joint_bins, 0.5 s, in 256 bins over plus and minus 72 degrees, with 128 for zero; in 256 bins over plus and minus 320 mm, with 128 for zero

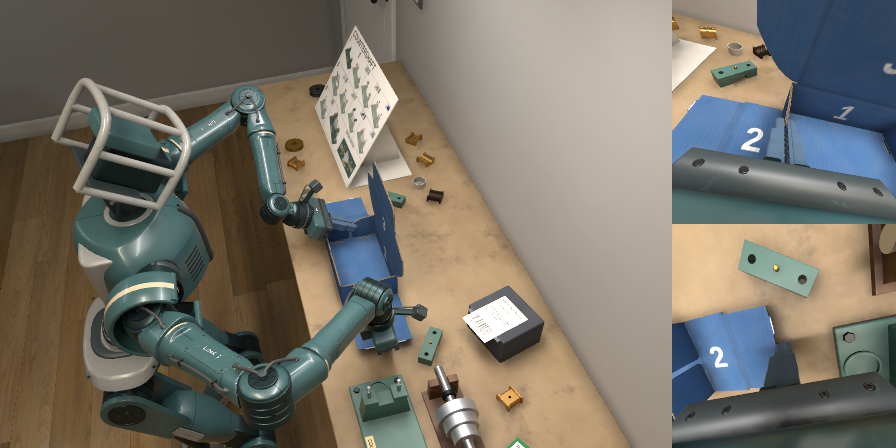R joints 106 55 -111 101 -84 70 46, 495 -259 29, 15 11 -98, -2 -99 -12, 0. L joints 100 33 -119 126 -159 79 112, 507 105 46, 87 -2 -50, -2 -100 1, 2. Torso joints 319. Base. Camera 281 -1058 1203, 12 71 -69, 97 -22 -7

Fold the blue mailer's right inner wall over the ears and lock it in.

112 139 139 123 157 108 104 0 128 128 128 128 128 128 128 0 128 128 128 128
